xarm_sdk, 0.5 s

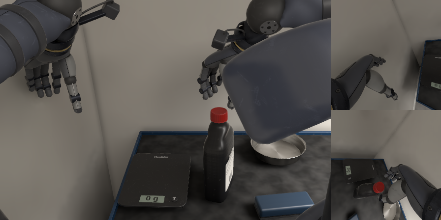R 468 -254 1219, 0 0 -100, 100 0 0, 58, tips 15 12 125, 21 84 126, 4 86 125, -12 87 122, -27 89 109. L 610 40 1276, 0 0 -100, -100 0 0, 96, tips 15 12 123, 21 -106 124, 4 -106 125, -13 -107 122, -28 -104 102. Camera -22 253 1560, 72 -52 -46, -62 -78 -7
right.set_servo_cartesian([468.2, -253.6, 1218.7, -179.8, 0.2, 90.0])
right.set_gripper_position(511)
right.move_thumb(14.9, 12.2, 124.6)
right.move_index(21.0, 84.0, 125.7)
right.move_middle(4.0, 85.7, 125.2)
right.move_ring(-12.4, 86.5, 121.7)
right.move_little(-27.5, 88.9, 109.3)
left.set_servo_cartesian([609.9, 40.0, 1275.7, -180.0, 0.0, -89.9])
left.set_gripper_position(850)
left.move_thumb(15.1, 12.0, 123.1)
left.move_index(21.1, -105.6, 124.2)
left.move_middle(4.0, -106.2, 125.3)
left.move_ring(-12.6, -106.9, 121.5)
left.move_little(-28.2, -104.4, 102.2)

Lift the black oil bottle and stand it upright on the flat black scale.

right.set_servo_cartesian([468.9, -251.0, 1214.2, -180.0, 0.0, 90.1])
right.set_gripper_position(549)
right.move_thumb(14.5, 8.1, 124.6)
right.move_index(21.0, 84.2, 125.3)
right.move_middle(4.1, 84.8, 125.3)
right.move_ring(-12.4, 85.5, 121.7)
right.move_little(-27.5, 88.9, 108.3)
left.set_servo_cartesian([609.9, 38.8, 1275.9, -180.0, 0.0, -89.9])
